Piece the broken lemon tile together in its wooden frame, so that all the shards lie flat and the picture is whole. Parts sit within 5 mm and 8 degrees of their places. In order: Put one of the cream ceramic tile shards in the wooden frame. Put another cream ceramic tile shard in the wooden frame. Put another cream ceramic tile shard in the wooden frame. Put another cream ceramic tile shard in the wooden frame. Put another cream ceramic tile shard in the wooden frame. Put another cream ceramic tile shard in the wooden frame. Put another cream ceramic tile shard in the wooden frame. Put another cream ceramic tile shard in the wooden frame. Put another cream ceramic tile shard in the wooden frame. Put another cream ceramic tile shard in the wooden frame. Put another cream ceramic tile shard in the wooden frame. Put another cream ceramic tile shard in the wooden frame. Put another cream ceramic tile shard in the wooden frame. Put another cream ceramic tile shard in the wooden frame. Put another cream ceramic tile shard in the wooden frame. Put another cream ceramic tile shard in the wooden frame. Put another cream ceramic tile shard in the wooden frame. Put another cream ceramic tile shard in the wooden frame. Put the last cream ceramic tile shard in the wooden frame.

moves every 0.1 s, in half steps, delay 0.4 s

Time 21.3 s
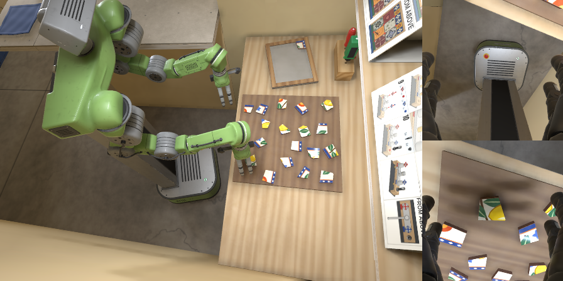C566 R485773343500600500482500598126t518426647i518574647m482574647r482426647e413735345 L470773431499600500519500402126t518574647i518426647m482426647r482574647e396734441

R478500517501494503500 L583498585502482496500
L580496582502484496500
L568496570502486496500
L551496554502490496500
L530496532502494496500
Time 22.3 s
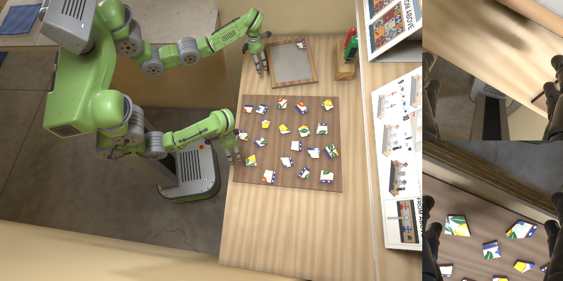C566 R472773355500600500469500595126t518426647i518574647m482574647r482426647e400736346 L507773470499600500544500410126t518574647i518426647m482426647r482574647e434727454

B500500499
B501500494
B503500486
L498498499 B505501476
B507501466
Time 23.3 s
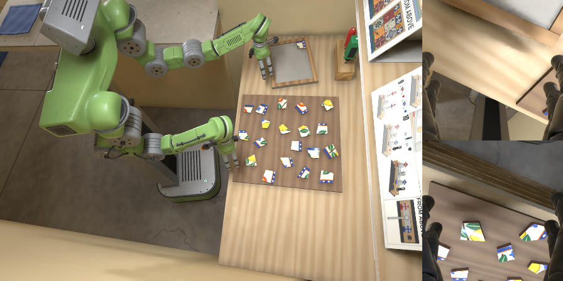C566 R471773347500600500477500597126t518426647i518574647m482574647r482426647e398736345 L516773458500600500536500407126t518574647i518426647m482426647r482574647e440727450

B515501425
B516501422
B516501421
B517501420
B517501420
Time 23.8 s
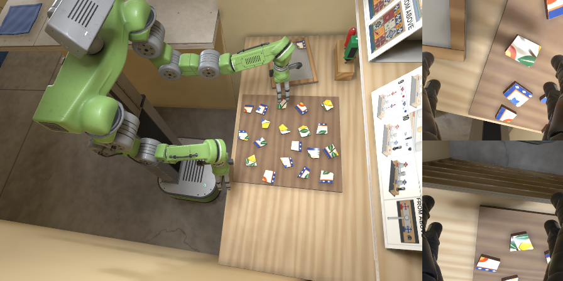C566 R464773324500600500501500600126t518426647i518574647m482574647r482426647e394736340 L535773422500600500513500401126t518574647i518426647m482426647r482574647e458727433

B516501422
B515501426
B515501431
B513501436
B512500442
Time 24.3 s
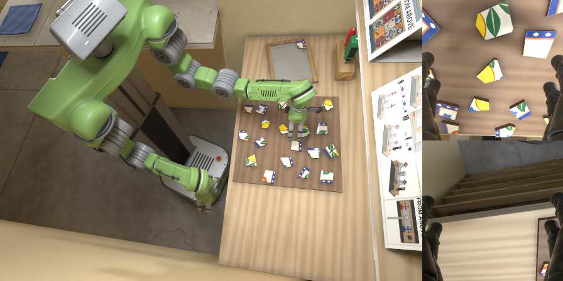C566 R449773300500600500531500595126t518426647i518574647m482574647r482426647e386736336 L545773372500600500483500402126t518574647i518426647m482426647r482574647e475727406

B510500450
B509501459
B507501468
B505501477
B502500487
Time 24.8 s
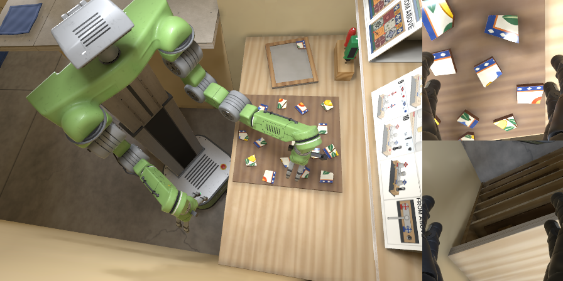C566 R431773284500600500553500585126t518426647i518574647m482574647r482426647e378736334 L542773330500600500459500409126t518574647i518426647m482426647r482574647e482727379

hold
hold
hold
hold
hold
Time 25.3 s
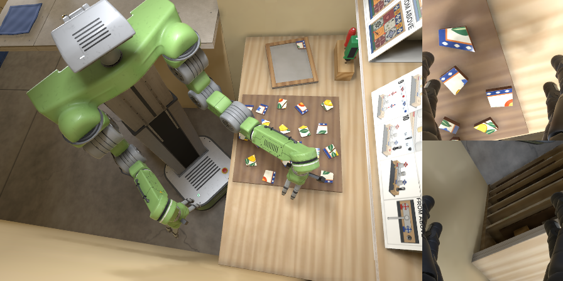C566 R423773279500600500561500579126t518426647i518574647m482574647r482426647e375736334 L538773315500600500451500413126t518574647i518426647m482426647r482574647e483727367

L526528505500494500500t500495500i500505500m500505500r500495500
L555552508500488500500t500490500i500510500m500510500r500490500
L580546512500482500500t500488500i500512500m500512500r500488500
L596526515498478499500t500490500i500511500m500511500r500489500
L600510516497478497500t500493500i500511500m500511500r500489500
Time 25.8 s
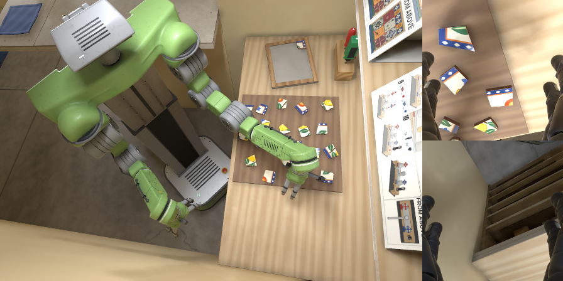C566 R423773279500600500561500580126t518426647i518574647m482574647r482426647e375736334 L538774315500600500451500413126t518574647i518426647m482426647r482574647e483727367

L591500515499480497500t500495500i500511500m500511500r500489500
L573496512499484497500t500495500i500511500m500511500r500489500
L553494509497488497500t500494500i500510500m500510500r500490500
L526496505t500493500i500504500m500504500r500496500
L507496503499498497500t500492500i500504500m500504500r500496500
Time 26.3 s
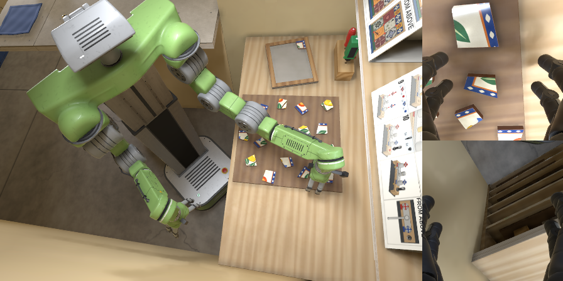C566 R423773279500600500561500580126t518426647i518574647m482574647r482426647e375736334 L562783319499600501467500405099t518558647i518444647m482444647r482556647e498725364

Lt500499500i500506500m500506500r500494500
Lt500488500i500525497m500525497r500475497
Lt500499500i500500499m500500499r500500499
Lt500498499i500494500m500494500r500506500
hold
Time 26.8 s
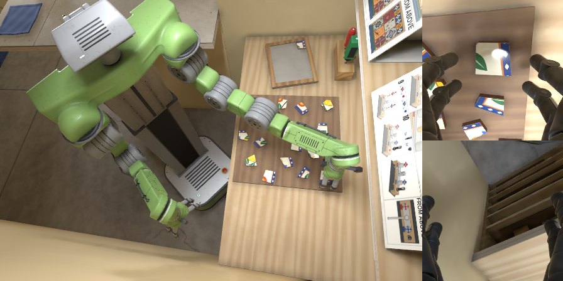C566 R423773279500600500561500580126t518426647i518574647m482574647r482426647e375736334 L571783320499600500474500403078t518548647i518454647m482454647r482546647e507718363

L497496501
hold
hold
hold
L496524500500498500500t500494500i500505500m500505500r500495500
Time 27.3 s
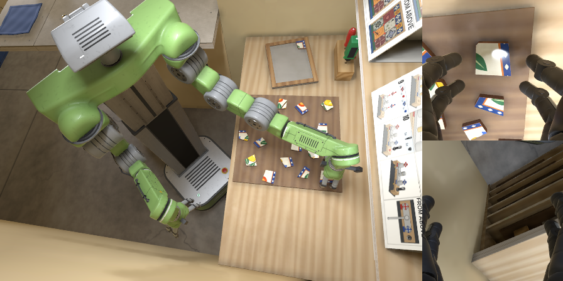C566 R423773279500600500561500580126t518426647i518574647m482574647r482426647e375736334 L571783320500600500474500403072t518545646i518457647m482457647r482543647e507718363

L494546499t500495500i500506500m500506500r500494500
L496542500t500498500i500502500m500502500r500498500
L497522501t500498500i500502500m500502500r500498500
L497510501t500494500i500507499m500507499r500493499
Lt500498500i500503500m500503500r500497500
Li500500501m500500501r500500501
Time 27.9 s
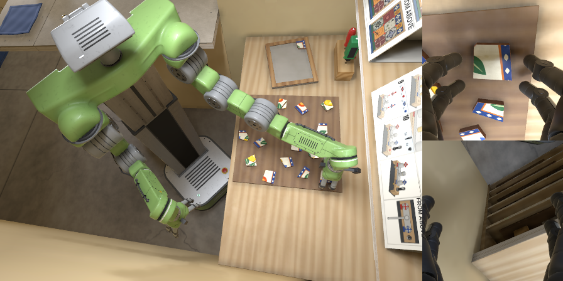C566 R423773279500600500561500580126t518426647i518574647m482574647r482426647e375736334 L571788320500600500475500403066t518541646i518459647m482459647r482541647e507720363

Li500497501m500497501
Lt500497500i500502500m500502500r500498500
L497502503t500495501i500505500m500505500r500495500
hold
L497500503t500495500i500505500m500505500r500495500
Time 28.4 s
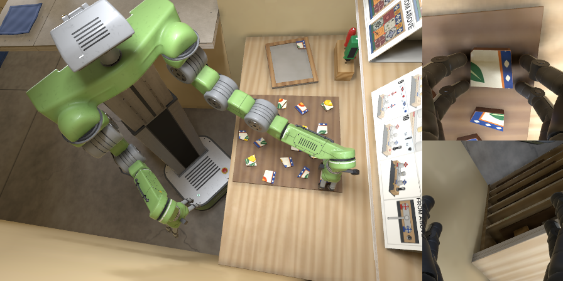C566 R423773280500600500561500580126t518426647i518574647m482574647r482426647e375736334 L571790320500600500475500403059t518538646i518463646m482463646r482537646e507720362

Lt500495500i500505500m500501500r500499500
Lt500494500i500505500m500499500r500500499
L497500503t500495500i500505500m500499500r500500499
Lt500495500i500501500r500499500
Lt500497499i500505499m500506499r500495500
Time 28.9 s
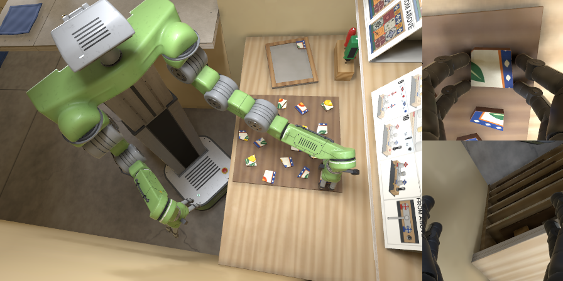C566 R423773279500600500561500580126t518426647i518574647m482574647r482426647e375736334 L571790320500600500475500403048t518531647i518467647m482465647r482535647e507721363

Lt500494498i500511498m500511498r500490499
Lt500491497i500516496m500516497r500486497
L497498501m500514497
L497486501i500514497
L498472506500498500500
L497458532500492500500m500513498
L498456562500482500500
L496472592500474500500
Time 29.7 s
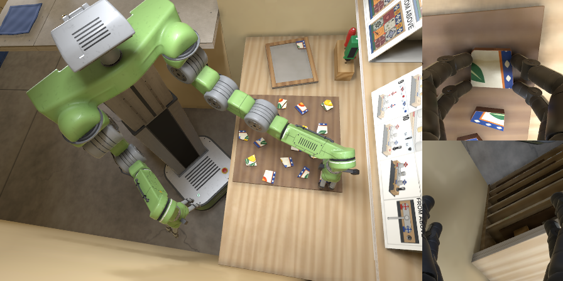C566 R423773279500600500561500580126t518426647i518574647m482574647r482426647e375736334 L571790320500600500475500403042t518527646i518470646m482467646r482533646e507721363

L496488611501468498500
L497498620500466500500
L499500619500464500500
L499500619502464501500
L497498618502466501500
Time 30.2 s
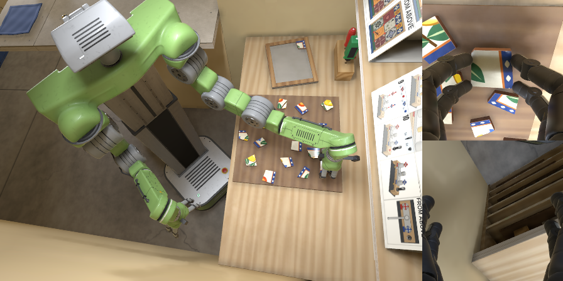C566 R423773279500600500561500580126t518426647i518574647m482574647r482426647e375736334 L571782331500600500487500401042t518527646i518470646m482467646r482533646e504725370

L497498618500466500500
L497498618500464500500
L499498621502464501500
L499498621502466501500
L497498618501466498500
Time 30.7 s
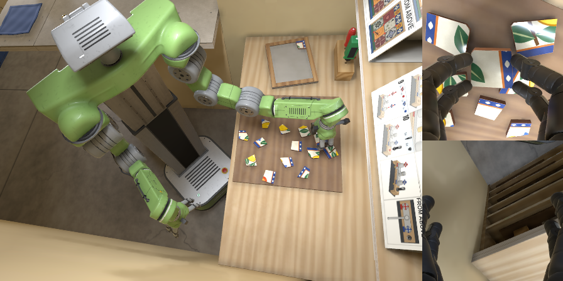C566 R423773279500600500561500580126t518426647i518574647m482574647r482426647e375736334 L570782363502600499519499402042t518527646i518470646m482467646r482533646e497733387

L496498616501464498500
L496498616500466500500
L496498618500466500500
L497498618501466498500
L498498617501466498500
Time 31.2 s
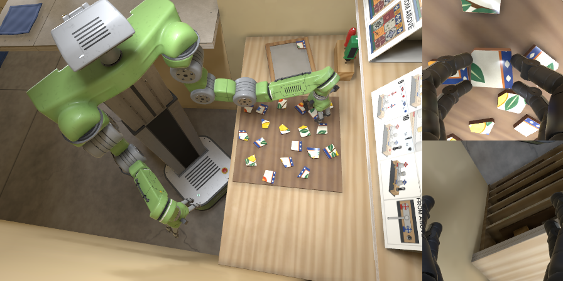C566 R423773280500600500561500580126t518426647i518574647m482574647r482426647e375736334 L570782396503600499550498413042t518527646i518470646m482467646r482533646e493737401

L496498616500466500500
L496498616500466500500
L496496616501466498500
L496496616501466498500
L496498616499466497500
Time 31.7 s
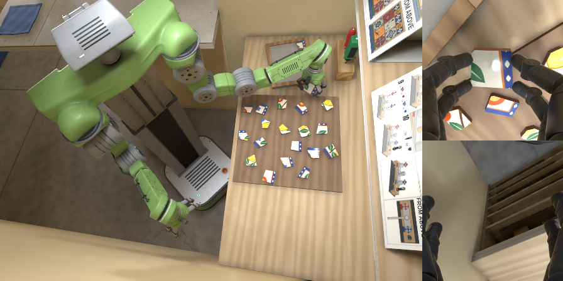C566 R423773280500600500561500580126t518426647i518574647m482574647r482426647e375736334 L569782428504600499575497434042t518527646i518470646m482467646r482533646e493737413

L496498616499466497500
L496498611501468498500
L497502603501470498500
L497508584501474498500
L497510558501482498500
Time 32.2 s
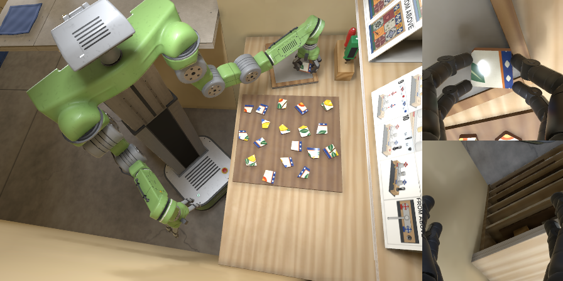C566 R423773280500600500561500580126t518426647i518574647m482574647r482426647e375736334 L569782460504600499592496462042t518527646i518470646m482467646r482533646e497733428

L496506529501492498500
hold
hold
L499498497
hold
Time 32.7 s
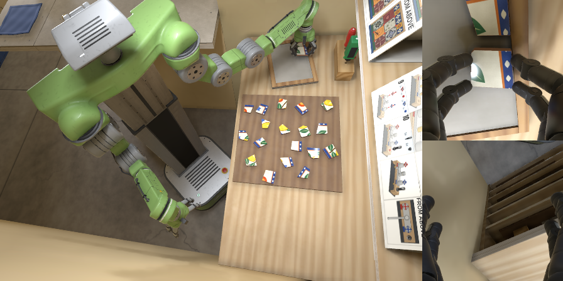C566 R423773280500600500561500580126t518426647i518574647m482574647r482426647e375736334 L568784485505600499599495486042t518527646i518470646m482467646r482533646e501727442

hold
L501502498501500498500
L503506499
L501512498
L500516500
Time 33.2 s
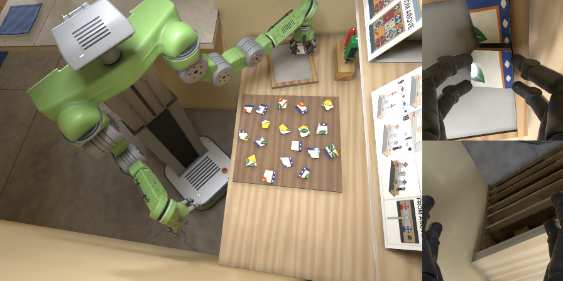C566 R423773279500600500561500580126t518426647i518574647m482574647r482426647e375736334 L568784486505600499599495487042t518527646i518470646m482467646r482533646e501727442

L497512501
hold
L497498501
L497498501
hold
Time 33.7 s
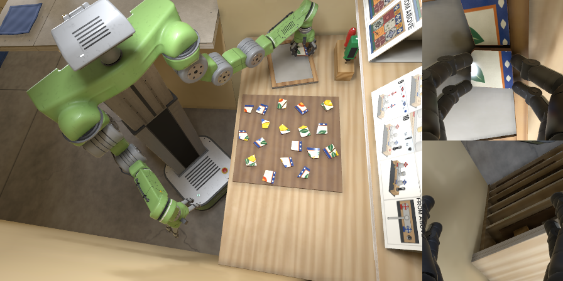C566 R423773280500600500561500580126t518426647i518574647m482574647r482426647e375736334 L569788485506600499599494487042t518527646i518470646m482467646r482533646e502728442

hold
L497496501500498500500
hold
L496498500
hold
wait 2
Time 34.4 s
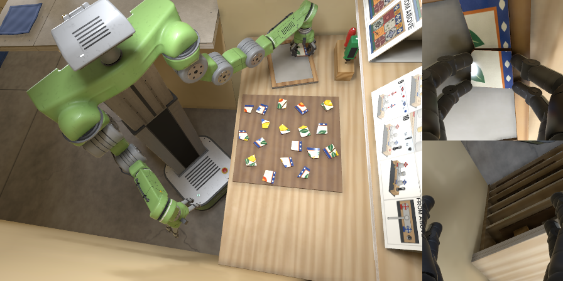C566 R423773280500600500561500580126t518426647i518574647m482574647r482426647e375736334 L569788486506600500599494488042t518527646i518470646m482467646r482533646e502728442

Lt500496499i500507499m500507499r500493499
L498500499t500499500i500501500m500501500r500499500
L498498499t500501500i500499500m500499500r500501500
Lt500502500i500499500m500499500r500502500
Lt500502500i500498500m500498500r500502500
L496494500t500503500i500497500m500497500r500503500
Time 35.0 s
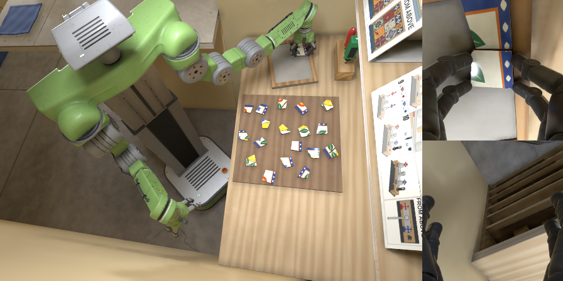C566 R423773280500600500561500580126t518426647i518574647m482574647r482426647e375736334 L569788486506600500599494488042t518528647i518469646m482467647r482533646e502728442

L496482500t500510500i500492500m500492500r500508500
L498472495500496500500m500494500r500506500
L499470471498478499500i500495500m500498500r500503500
L501476442497456501500r500499500
L501486416497434503500t500501500
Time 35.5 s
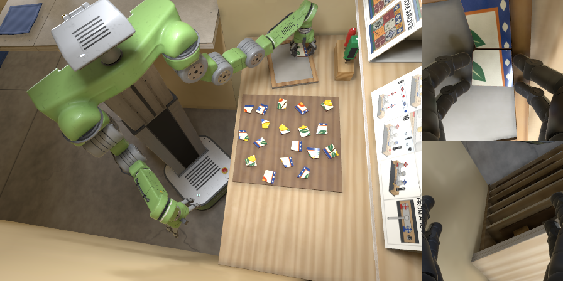C566 R423773280500600500561500580126t518426647i518574647m482574647r482426647e375736334 L569788486506600500599494488049t518531647i518466647m482463647r482537646e502728442

L505494396495418502500
L506498388494412504500
L505500387494410504500
L505500387495410502500
L505500387495410502500
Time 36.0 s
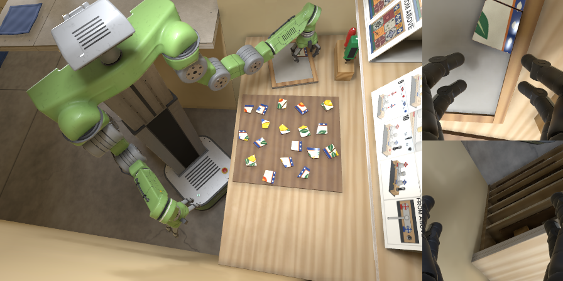C566 R423773280500600500561500580126t518426647i518574647m482574647r482426647e375736334 L570782472506600500596494526063t518540647i518460647m482460647r482540646e500731436

L506498388494410504500
L506500389496412505500
L506498389497412503500
L505498387497410501500
L504498389497410501500
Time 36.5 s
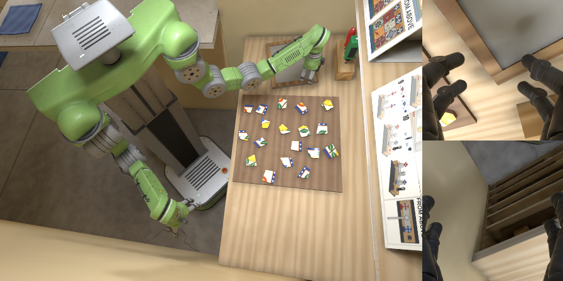C566 R423773280500600500561500580126t518426647i518574647m482574647r482426647e375736334 L572782441504600500544498590064t518540647i518460647m482460647r482540646e498740421

L504498389497410503500
L506498389497412501500
L505498391497412501500
L503498395497414501500
L505496402498420499500
